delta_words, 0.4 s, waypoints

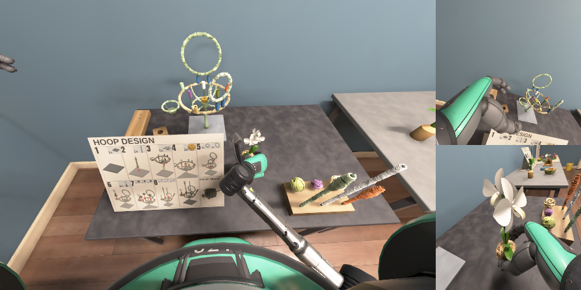R 114 493 323, -15 72 67, 98 5 17, 47, tips 15 16 124, 24 76 125, 6 80 125, -10 42 56, -22 42 51. L -407 149 276, 78 53 35, 41 0 -91, 76, tips 15 -1 124, 24 -92 125, 6 -93 125, -10 -40 66, -21 -39 60. Base. Head -4 49. Camera 633, 0 79 61, 100 0 0

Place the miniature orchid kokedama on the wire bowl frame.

R left 17 up 137 away 53 tipaway 7 ccw 14 tipleft 5 close 15t501520497i499492498m500488497r499499501l500500500 L right 0 open 1i500500500m500500500r500500500l500500500 B500500500 E500500
